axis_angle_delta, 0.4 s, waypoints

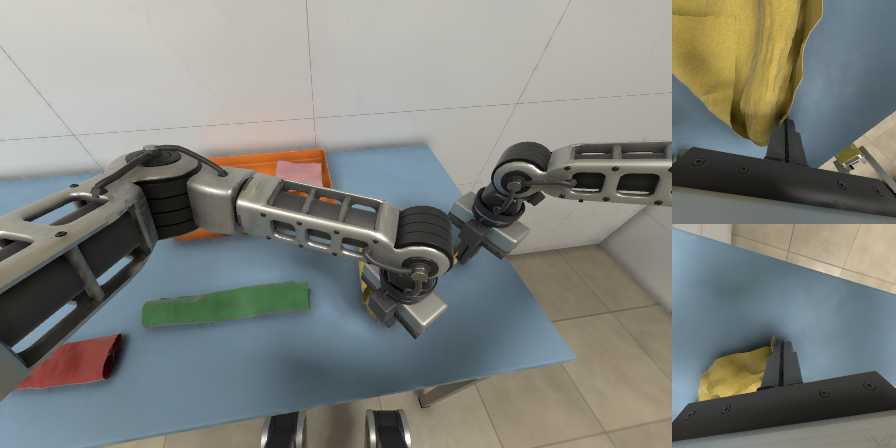R 409 -252 17, 0 1 -100, -81 -59 -1, 2. L 286 -88 17, 1 1 -100, -81 -59 -1, 2. Base. Head 0 49. Camera 118 0 443, 66 0 -75, 0 -100 0

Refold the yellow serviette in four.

right position: 0.4 -0.1 3.3; rotation: -1.00 0.05 -0.01 0.4; gripper: 0.4
left position: 0.7 0.5 3.4; rotation: 0.81 -0.57 -0.15 0.4; gripper: 0.3
base: 0.0 0.0 0.0
head: -0.1 0.0
